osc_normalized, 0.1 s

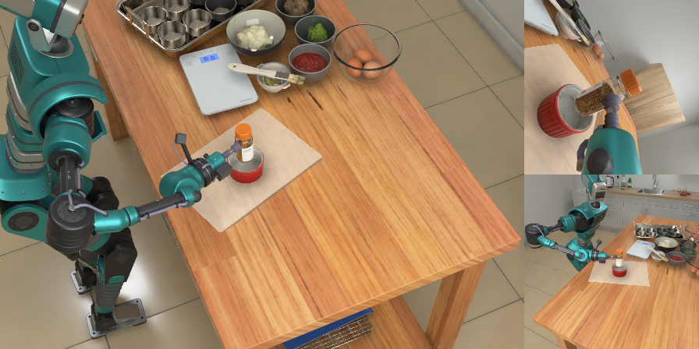R 394 -345 115, 94 34 -2, 11 -25 96, 0. Camera -8 -1489 1571, 23 57 -79, 92 -39 -2

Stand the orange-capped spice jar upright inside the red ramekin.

[0.000, 0.001, -0.062, 0.000, 0.000, 0.000, 1.00]
